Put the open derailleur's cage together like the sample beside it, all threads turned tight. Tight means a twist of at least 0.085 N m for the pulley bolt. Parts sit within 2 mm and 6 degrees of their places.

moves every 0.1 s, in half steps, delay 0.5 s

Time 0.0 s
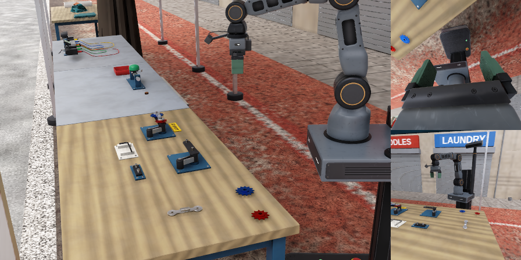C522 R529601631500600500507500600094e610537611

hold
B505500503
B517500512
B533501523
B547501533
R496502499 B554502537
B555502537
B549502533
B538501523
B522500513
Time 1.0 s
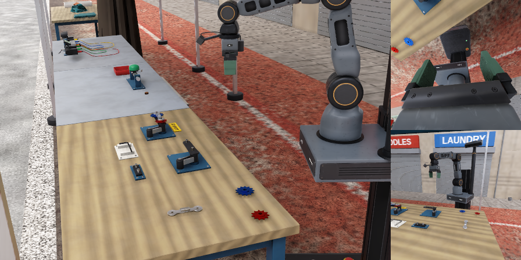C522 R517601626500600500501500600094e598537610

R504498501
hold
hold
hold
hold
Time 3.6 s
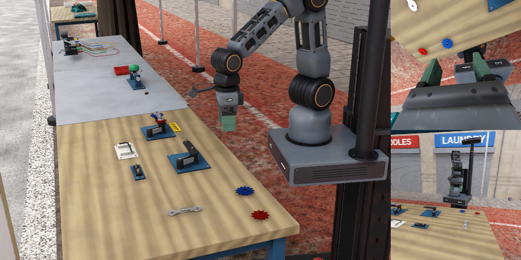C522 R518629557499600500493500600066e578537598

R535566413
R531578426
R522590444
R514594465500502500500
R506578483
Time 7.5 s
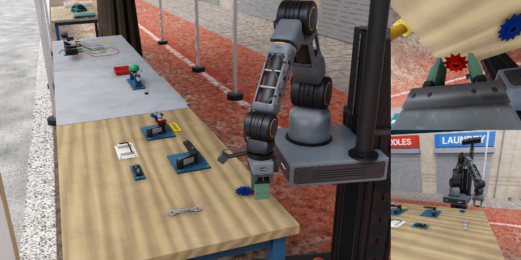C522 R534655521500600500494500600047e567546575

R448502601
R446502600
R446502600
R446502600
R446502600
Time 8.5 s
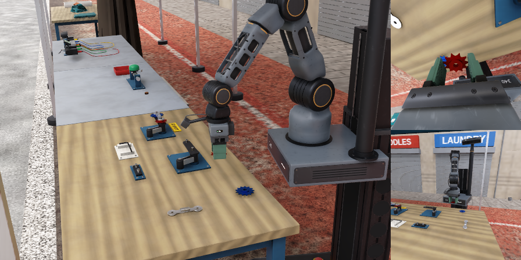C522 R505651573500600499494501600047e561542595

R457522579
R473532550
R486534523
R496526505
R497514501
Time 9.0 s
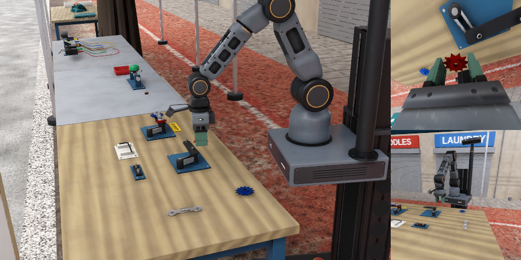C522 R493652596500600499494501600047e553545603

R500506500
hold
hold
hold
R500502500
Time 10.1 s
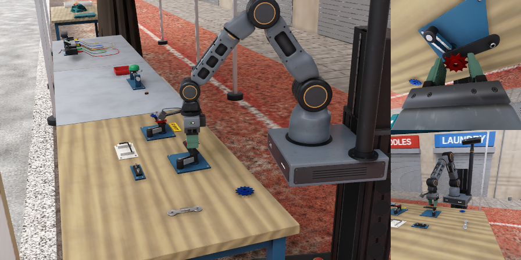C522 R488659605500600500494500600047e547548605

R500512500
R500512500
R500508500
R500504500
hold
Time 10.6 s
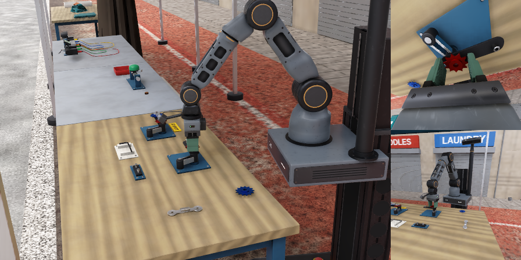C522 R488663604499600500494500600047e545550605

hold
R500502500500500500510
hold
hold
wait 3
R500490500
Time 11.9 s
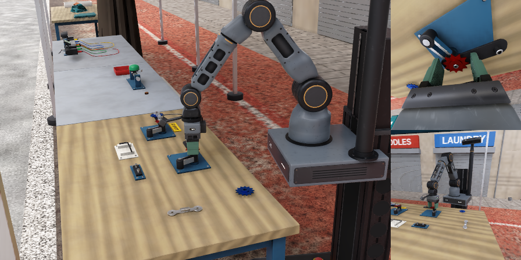C522 R488664604499600500494500600057e544550605

R562492415500498500500
R567502410
R568500409498498499500
R566500408498496499500
R566500408
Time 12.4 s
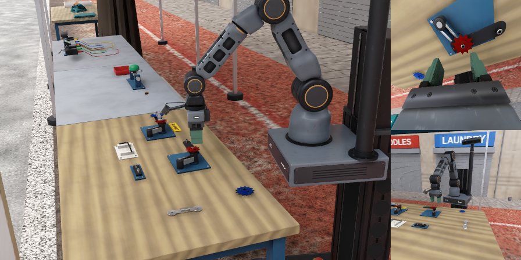C522 R495651596500600500493500600057e556543602

R566502408
R566508408499498497500
R563520411499496497500
R555540423
R539564445498498499500
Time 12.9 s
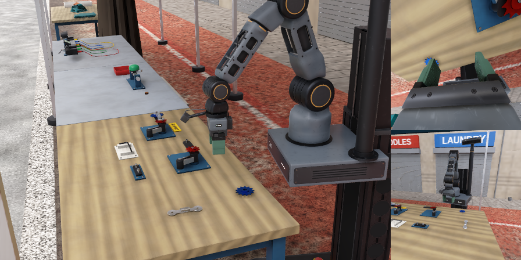C522 R512651573499600500491500600074e566540596

R523572468498498499500
R509560484
R504540495
R500522500
R500512500
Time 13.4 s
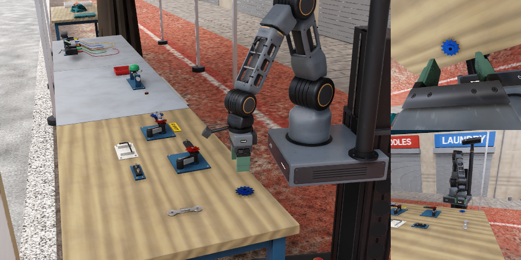C522 R527659553500600500489500599074e566542587

hold
hold
hold
R500512500502498501500
R499522502502496501500
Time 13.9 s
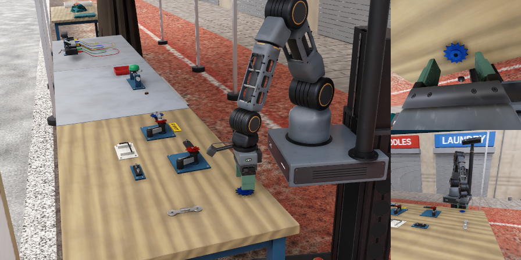C522 R529669551500600500488500599074e560546580

R500528500
R500524500
R500520500
R500516500500500500460
R498512499500500500460
R498506499500500500460
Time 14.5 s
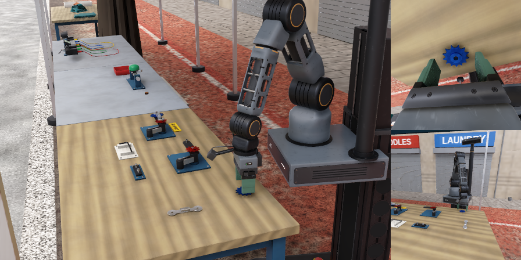C522 R529673551500600501487499599074e558548578

R500502500
R502500501500500500460
R502500501500500500460
R500500500500500500490
R499500502500500500490
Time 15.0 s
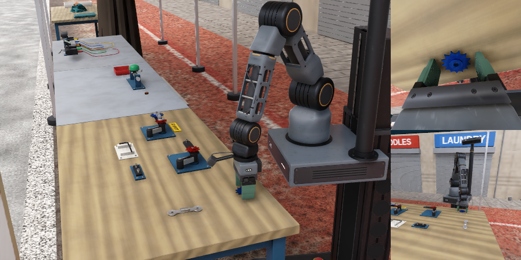C522 R528677551500600501487499599069e555550576

R499500502500500500490
hold
hold
R500478500
R500450500
R500420500
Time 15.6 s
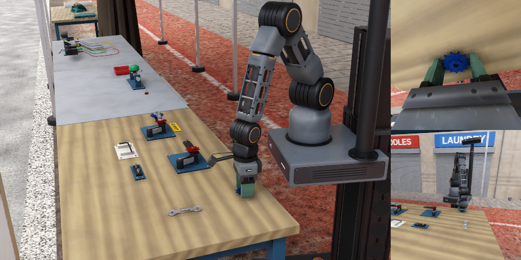C522 R528677551500600500487500599055e555550576

R496406505
R483408526
R469424551
R455454574
R447480586500500500500
R442498593
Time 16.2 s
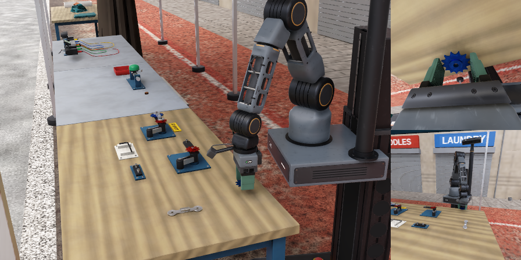C522 R528665551500600500487500599055e564543584

R440502594
R439502596
R442500595
R441500596
R441502596
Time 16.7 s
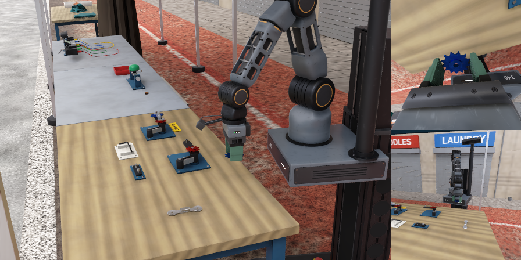C522 R518651567500600499487501599055e568540596

R439502596
R439502596
R442502595
R442504595
R447516584
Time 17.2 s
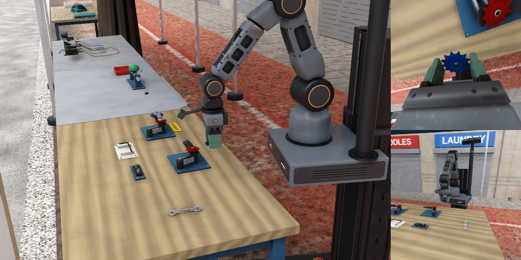C522 R503651591500600499487501599055e561541602

R456530570
R473536544
R487534519
R497524503
R500516500
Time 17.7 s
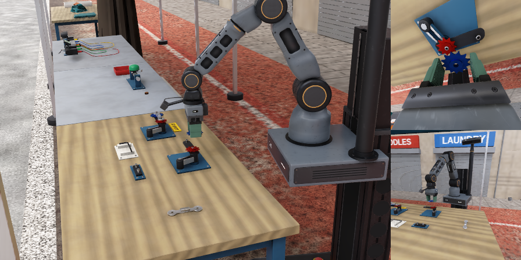C522 R487651615500600499487501599055e550547610

hold
hold
R500500500
hold
R500502500
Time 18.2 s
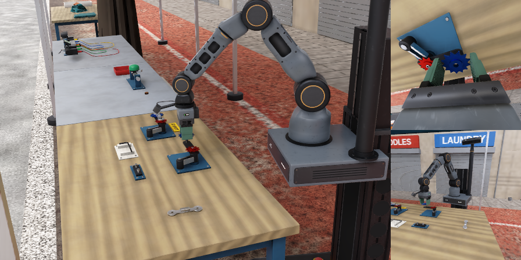C522 R482659622500600500487500599055e543551613

R499504502
R499508502
R499510502
R500512500
R500512500
R500512500
R500512500
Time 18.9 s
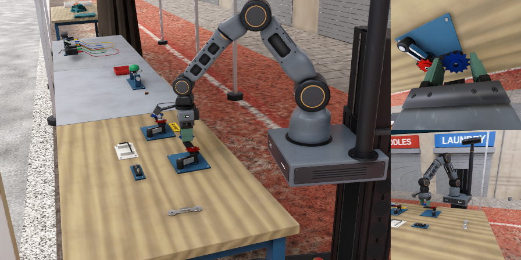C522 R482660622500600500487500599055e543552613

R500510500
R500508500
hold
hold
R500502500500500500510
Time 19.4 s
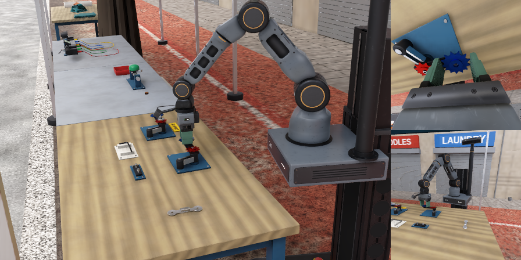C522 R482663622500600500487500599055e541553613

hold
hold
hold
R500496500
R500476500
R501454496500498500500
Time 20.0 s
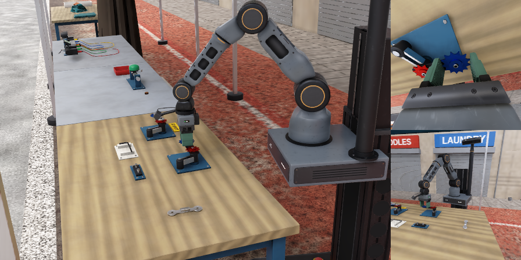C522 R482664622500600500487500599059e540553613

R500440475
R500440448500498500470
R500460418500496500500
R501484395
R498500384
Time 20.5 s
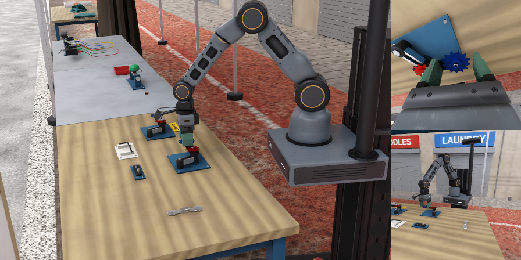C522 R482661622500600500486500599065e543551613

R497502381500498500500
R498500384498496499500
R499500382498496499500
R499500382
R499500382500498500500
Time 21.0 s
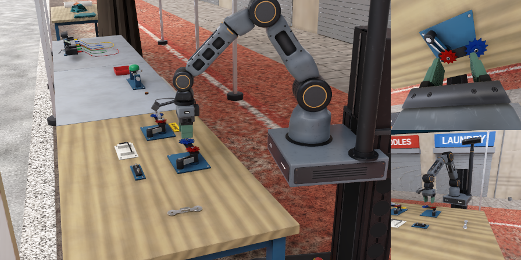C522 R483651604500600500484500599047e548548604

R499502382498496499500
R499502382498496499500
R498500384
R500502384500498500500
R499514386500496500500
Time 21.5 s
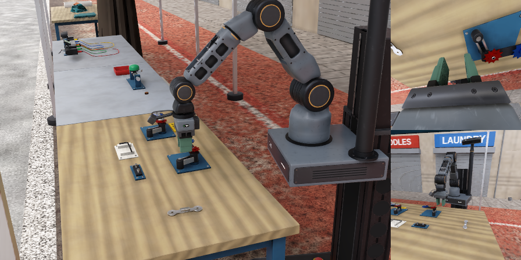C522 R483651573500600501482499598035e546550592

R499530392498496499500
R498558415497496501500
R498578442497496501500
R499572472
R499552491
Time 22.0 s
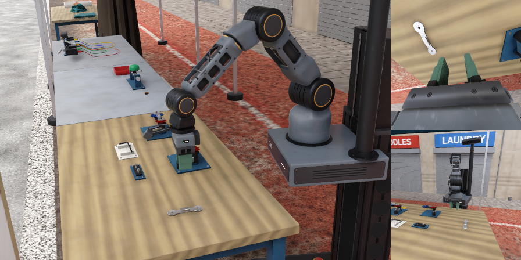C522 R483652543500600501479499598035e543557577

R500530500
R499518502
hold
R499502502
hold
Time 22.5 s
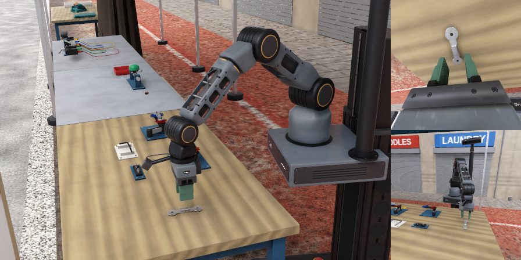C522 R483667526500600500476500597035e538568568

R500500500
R500502500
R500514500
R498528499502498501500
R498532499
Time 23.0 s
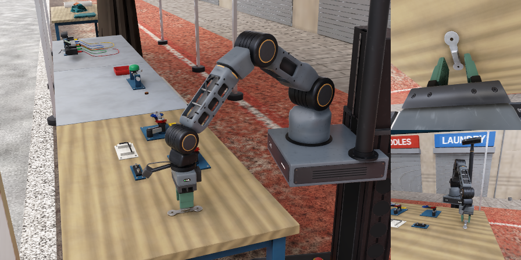C522 R483670526500600500476500597035e537569567

R498526499500500500464
R500514500
R500506500
hold
hold
R500500500
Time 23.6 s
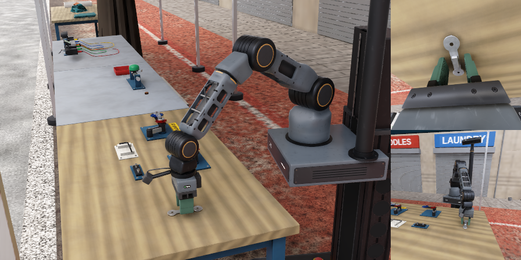C522 R483676526500600500476500597035e535573566

hold
hold
hold
R500478500500492500500
R500450500500484500500
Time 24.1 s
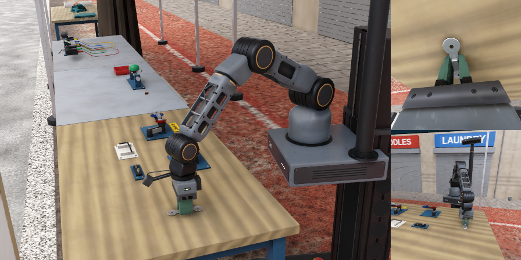C522 R483677526500600500476500597015e535573566

R501416503500472500500
R501398511500458500500
R502404545500446500500
R503424581501440498500
R504458611501442498500
R504486623502446501500
R506500630502448501500
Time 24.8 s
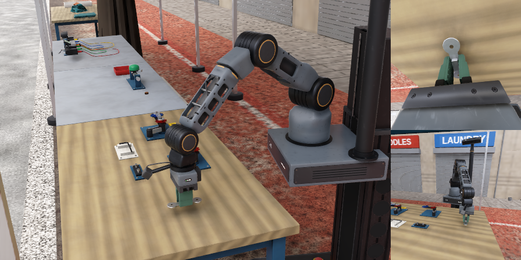C522 R483664526499600500461500592015e540565569

R506500630502448501500
R505500632502448501500
R503500632502448501500
R504500630503450499500
R505500632503448499500
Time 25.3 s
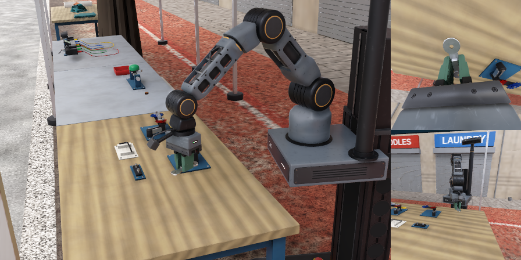C522 R484651554500600500419500558015e546552585

R505500632500448500500
R504504628500450500500
R504516611502452501500
R501528587502454501500
R500534551502466501500
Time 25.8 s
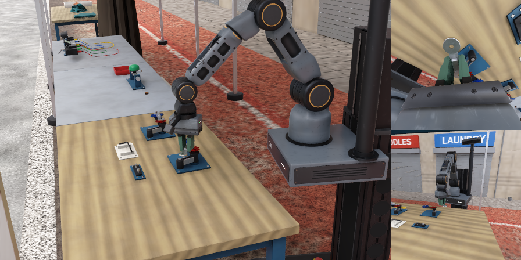C522 R484651584500600500402500520015e549547599

R499534523502478501500
R500524506502488501500
R500514500500494500500
R500504500
hold
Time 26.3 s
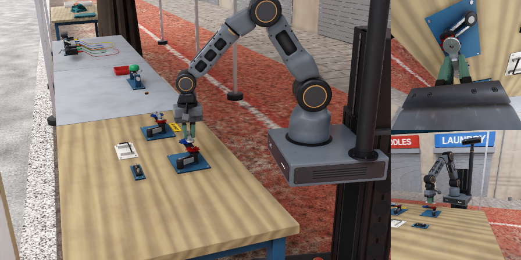C522 R485655612500600500403500477015e547548609

R500500500
hold
hold
R500504500
R502510501
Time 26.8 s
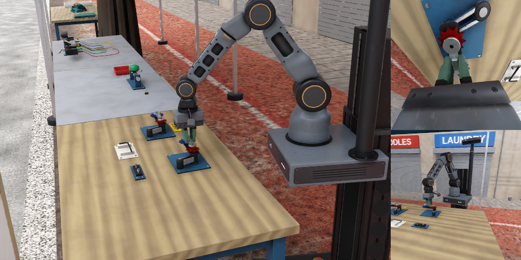C522 R485659613500600500405500469015e545550609

R502512501
R502512501
R500510500
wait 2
R500500500500500500500
hold
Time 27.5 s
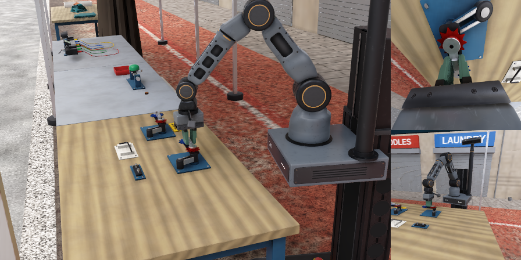C522 R485661613500600500405500469015e544550609

hold
hold
R500500500500500500510
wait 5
R500496500
R500476500
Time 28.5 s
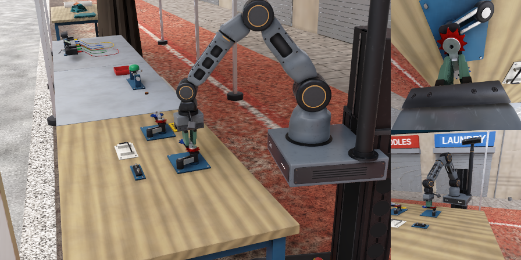C522 R485662613500600500405500469015e543550609

R493458496500496500500
R470454482500486500500
R442462464500478500500
R420478449500474500500
R408492440500474500500
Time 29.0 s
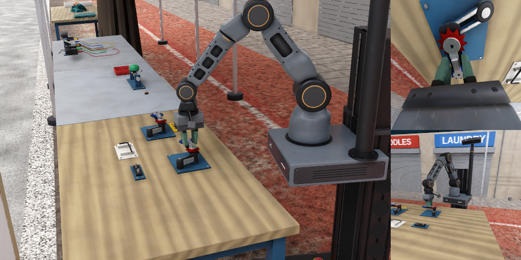C522 R485660613500600500405500469025e545550609

R403500437500476500500
R403502437500476500500
R403502437499476502500
R409510438499474502500
R421534447499474502500
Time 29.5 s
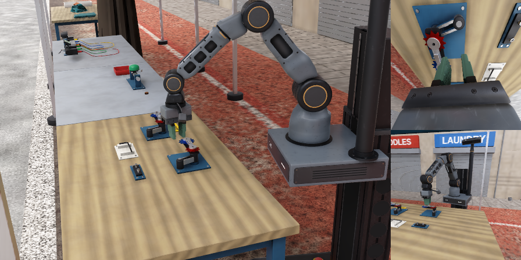C522 R470652603500600500412500453025e539553605

R439554461500474500500
R464556480500480500500
R485544493499488502500
R498528499499494502500
R500516500
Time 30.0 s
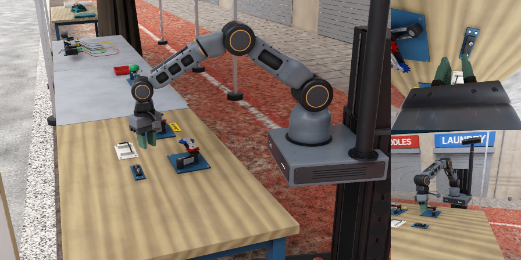C522 R447655587500600500425500434025e524571598

hold
hold
hold
hold
R500514500500498500500
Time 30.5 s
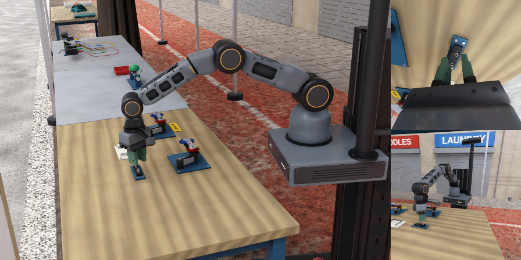C522 R442665584500600500432500426025e518580596

R501528498
R501534498
R500528500
R500516500
hold
R500500500
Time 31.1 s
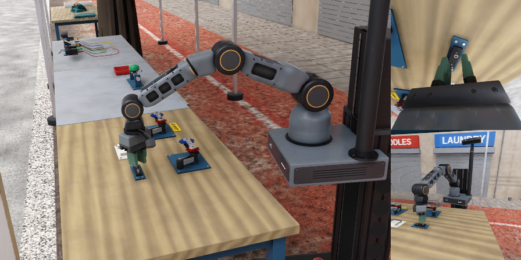C522 R442668584500600500433500426025e518582596

R500500500500500500475
hold
hold
hold
hold
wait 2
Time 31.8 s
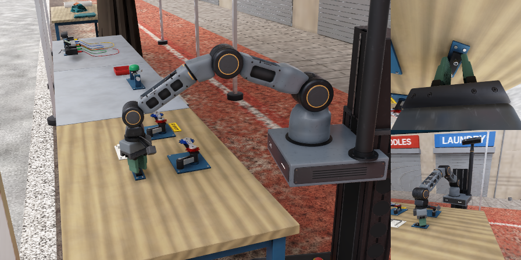C522 R442672584500600500433500426025e517584595

hold
R500480500
R500458500500498500500
R500430500500490500500
R506414502500482500500
R523412512500476500500
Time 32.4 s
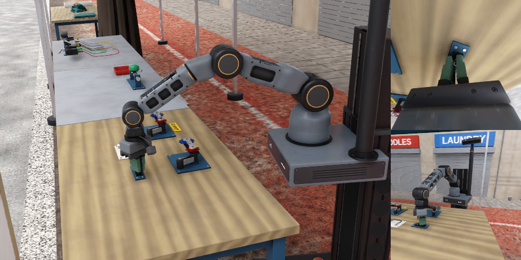C522 R442672584500600500433500426007e517584595

R549424523500474500500
R575454533500474500500
R594482539500474500500
R601498544501476498500
R601500544501478498500
